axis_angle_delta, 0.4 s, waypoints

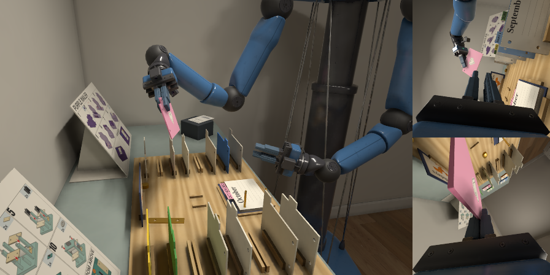R 552 -375 286, 63 57 -53, -47 82 32, 6. L 372 -149 133, 32 -92 22, 8 -21 -97, 16. Base. Camera 1171 103 489, -82 -45 -36, -49 87 1

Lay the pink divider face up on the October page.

right position: 0.8 14.0 4.6; rotation: 0.83 0.50 0.24 24.0; gripper: 0.0
left position: 5.3 2.0 9.7; rotation: -0.53 -0.80 -0.28 18.7
base: 0.0 0.0 0.0
